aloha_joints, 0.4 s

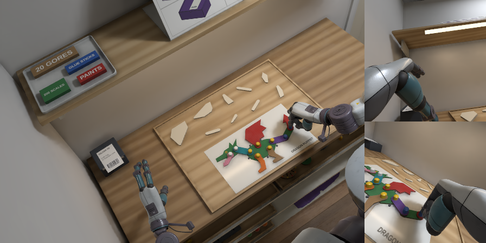R joints 56 82 -88 134 -9 -49 99, 494 -314 46, 31 9 -95, 95 -1 31, 0, tips 30 54 100, 26 59 154, 8 54 93. L joints 5 32 0 112 -69 11 125, 661 269 172, 74 -54 -40, -52 -9 -85, 119, tips 22 14 152, 30 -130 154, 6 -130 154. Torso joints 555. Base. Camera 26 432 1402, 50 -27 -83, -65 -74 -16
[0.083, 0.562, -0.001, 1.958, -1.203, 0.185, 2.184, 1.00, 0.022, 0.014, 0.152, 0.030, -0.130, 0.154, 0.006, -0.130, 0.154, 0.985, 1.428, -1.539, 2.336, -0.155, -0.850, 1.724, 0.00, 0.030, 0.054, 0.100, 0.026, 0.059, 0.154, 0.008, 0.054, 0.093, 0.555, 0.000, 0.000, 0.000]

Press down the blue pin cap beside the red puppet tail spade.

[0.089, 0.567, -0.007, 1.958, -1.206, 0.178, 2.190, 1.00, 0.022, 0.014, 0.152, 0.030, -0.130, 0.154, 0.006, -0.130, 0.154, 0.983, 1.428, -1.530, 2.334, -0.141, -0.849, 1.715, 0.00, 0.030, 0.055, 0.099, 0.026, 0.060, 0.154, 0.008, 0.054, 0.093, 0.554, 0.000, 0.000, 0.000]
